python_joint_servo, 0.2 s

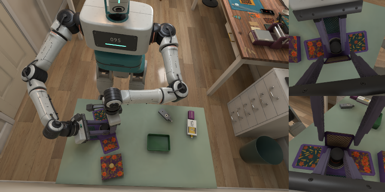R joints 65 26 -66 70 -68 82 -79, 481 -17 29, -31 68 -67, 91 41 0, 38. L joints 78 15 -71 91 -102 99 7, 469 8 74, 5 -11 -99, -91 -42 0, 83. Torso joints 304. Base. Camera 730 111 861, -49 7 -87, -6 99 11
right.servo_j([1.128, 0.458, -1.145, 1.215, -1.195, 1.433, -1.373])
right.gripper.move(0.038)
left.servo_j([1.362, 0.270, -1.235, 1.591, -1.788, 1.730, 0.119])
left.gripper.move(0.083)
torso.move(0.304)
base.move(0.000, 0.000, 0.000)

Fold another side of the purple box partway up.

right.servo_j([1.128, 0.457, -1.147, 1.214, -1.197, 1.432, -1.372])
right.gripper.move(0.034)
left.servo_j([1.361, 0.266, -1.234, 1.585, -1.791, 1.724, 0.117])
left.gripper.move(0.097)
